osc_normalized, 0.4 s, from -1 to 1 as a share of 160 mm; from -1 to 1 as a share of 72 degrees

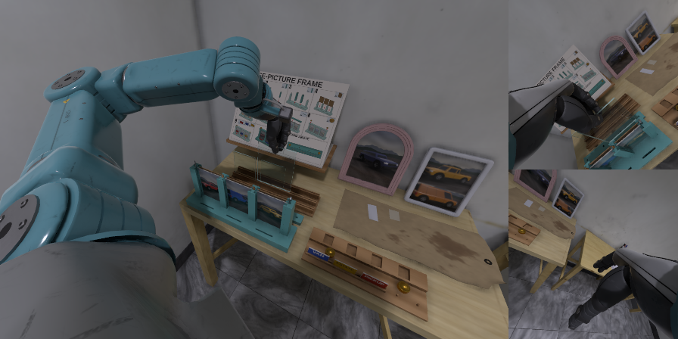R 395 -334 283, 0 0 -100, 100 0 0, 96, tips 15 -12 123, 21 106 124, 4 106 125. L 423 353 333, 4 -1 -100, -95 -30 -4, 0, tips 17 -42 123, 23 -54 124, 5 -54 122. Base. Head 51 39. Camera 118 66 605, 49 60 -63, 77 -64 0

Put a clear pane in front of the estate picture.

[0.000, 0.000, 0.000, 0.000, 0.000, 0.000, -1.00, 0.000, 0.000, 0.000, 0.000, 0.000, 0.000, 0.000, 0.000, 0.000, -0.050, -0.002, -0.050, -0.004, -0.001, -0.007, 1.00, 0.000, 0.000, 0.000, 0.000, 0.000, 0.000, 0.000, 0.000, 0.000, 0.000, 0.000, 0.000, 0.000, 0.000]
